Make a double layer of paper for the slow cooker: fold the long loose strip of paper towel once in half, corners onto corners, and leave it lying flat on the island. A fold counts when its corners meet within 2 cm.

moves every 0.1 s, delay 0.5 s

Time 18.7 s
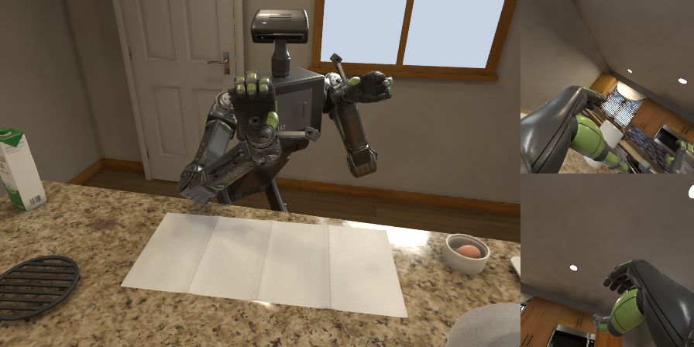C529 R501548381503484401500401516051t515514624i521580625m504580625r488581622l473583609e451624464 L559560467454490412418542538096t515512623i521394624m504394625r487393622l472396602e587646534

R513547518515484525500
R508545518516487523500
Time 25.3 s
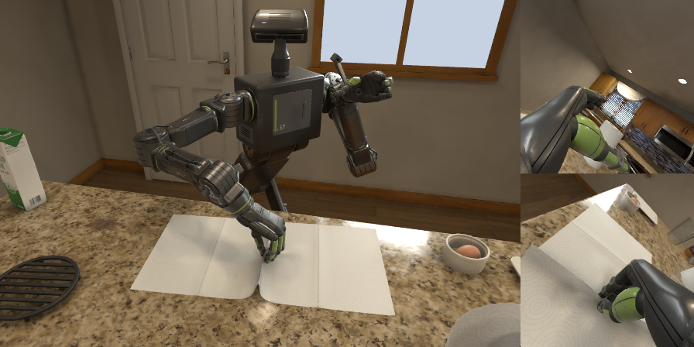C529 R504644415500600499599500486000t514537625i521551626m504549625r488547622l472549609e428600470 L559560467454490412418542538096t515512623i521394624m504394625r487393622l472396602e588646534

R502488501
R504478501500501500500
R507471501
R511467501
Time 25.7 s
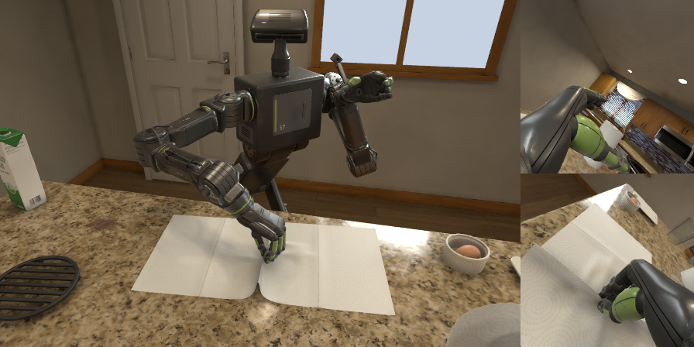C529 R504644415500600499599500486000t514537625i521551626m504550625r488547622l472549609e428600470 L559560467454490412418542538096t515512623i521394624m504394625r487393622l472396602e588646534

R516465499
R519466498
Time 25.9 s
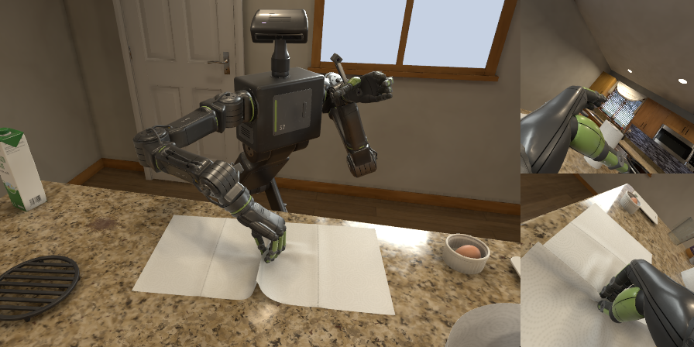C529 R504643415500600500599500486000t514538625i521551626m504550625r488547622l472549609e428600469 L559560467454490412418542538096t515512623i521394624m504394625r487393622l472396602e588646534

R520468498e520486490
R520470499
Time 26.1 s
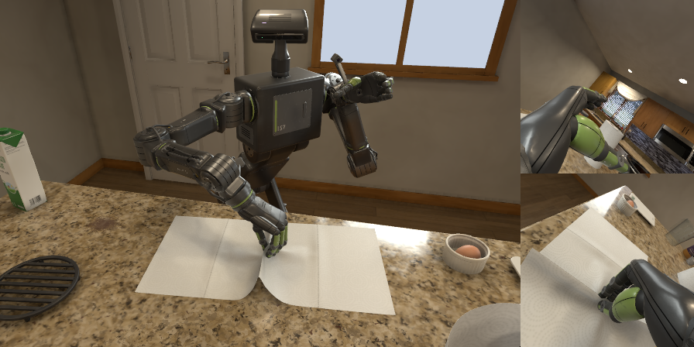C529 R505638415500600500599500486000t514538625i521551626m504550625r488547622l472549609e429599469 L560560467454490412418542538096t515512623i521394624m504394625r487393622l472396602e588646534

R519471500
R517474499
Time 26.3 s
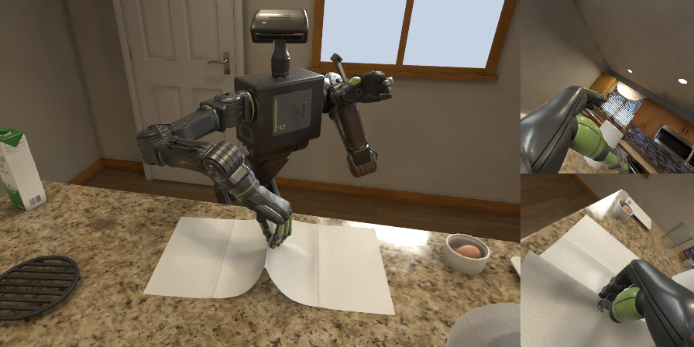C529 R507630414500600500599500485000t514538625i521551626m504550625r488547622l472549609e431597468 L559560467454490412418542538096t515512623i521394624m504394625r487393622l472396602e588646534

R514481499
R508490500
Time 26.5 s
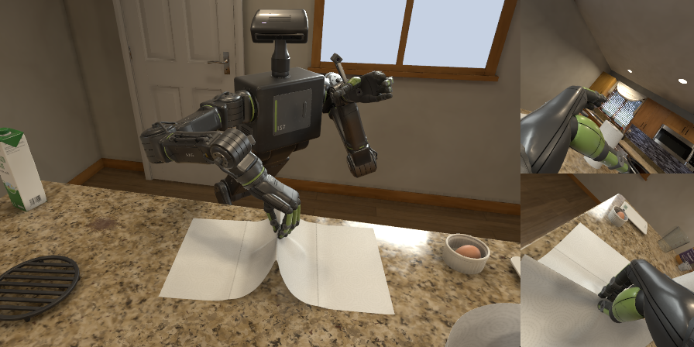C529 R512623414500600500599500486000t514538625i521551626m504550625r488547622l472549609e435595465 L559560467454490412418542538096t515512623i521394624m504394625r487393622l472396602e588646534

hold
R500498502
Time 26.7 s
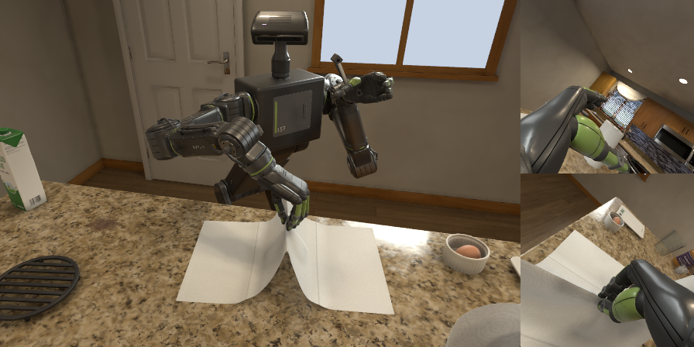C529 R517616413500600500599500486000t514538625i521551626m504550625r488547622l472549609e442591463 L559560467454490412418542538096t515512623i521394624m504394625r487393622l472396602e588646533

hold
hold
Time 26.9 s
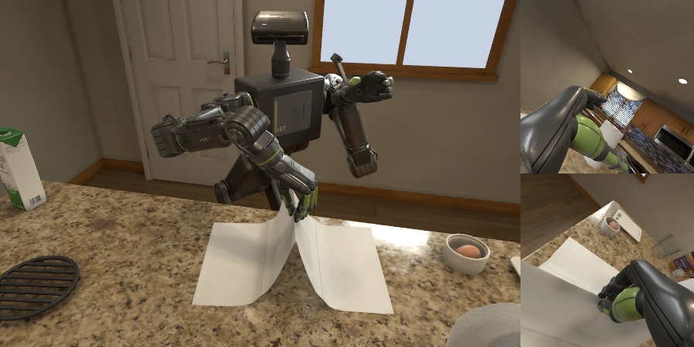C529 R520612413500600500599500486000t514538625i521551626m504550625r488547622l472549609e445589461 L559560467454490412418542538096t515512623i521394624m504394625r487393622l472396602e588646533

hold
hold
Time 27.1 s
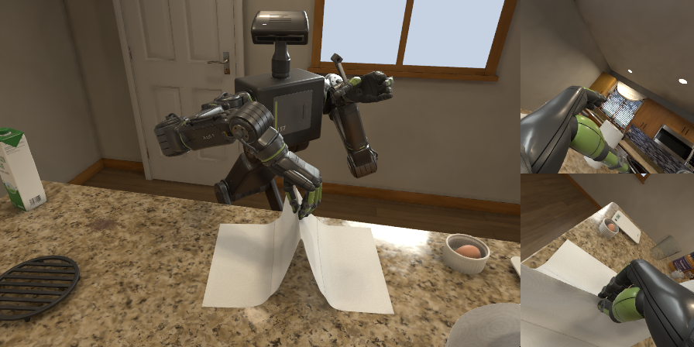C529 R521611412500600500599500486000t514538625i521551626m504550625r488547622l472549609e446588461 L560560467454490412418542538096t515512623i521394624m504394625r487393622l472396602e588646533

hold
hold
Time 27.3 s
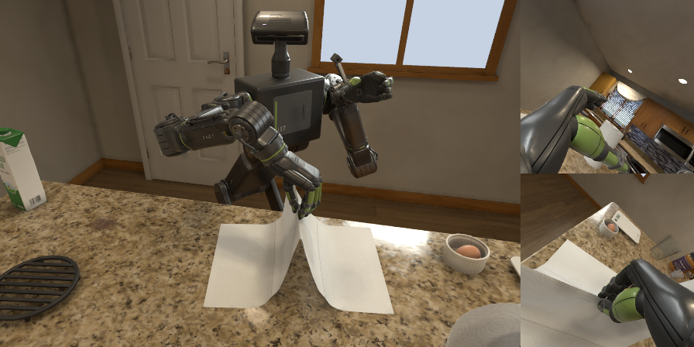C529 R521611413500600500599500486000t514538625i521551626m504550625r488547622l472549609e446588461 L559560467454490412418542538096t515512623i521394624m504394625r487393622l472396602e588646533

R510493500500501500500
R523484498501502501500
R538460497501502501500
R543436497501502500500e559460496
R514423501500502499500e540455505
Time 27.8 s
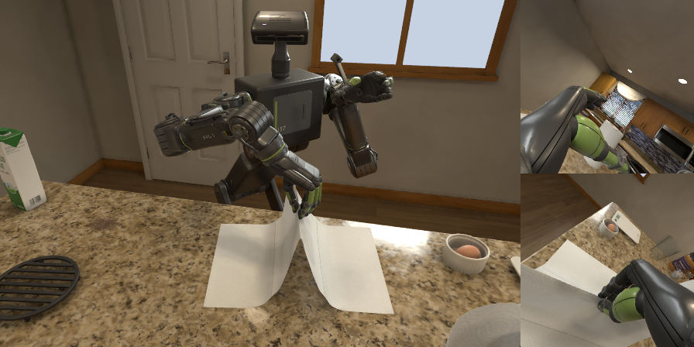C529 R521611413500600500599500486000t514538625i521551626m504550625r488547622l472549609e446588461 L559560467454490412418542538096t515512623i521394624m504394625r487393622l472396602e588646533

R474426506500502498500e508462511
R451465508500502499500e476488507
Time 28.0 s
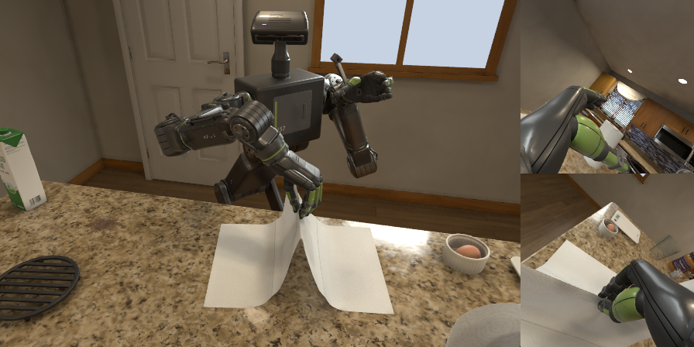C529 R524609412500600500599500485000t514538625i521551626m504550625r488547622l472549609e451586460 L559560467454490412418542538096t515512623i521394624m504394625r487393622l472396602e588646533

R446509508500501501500
R443544506501500501500
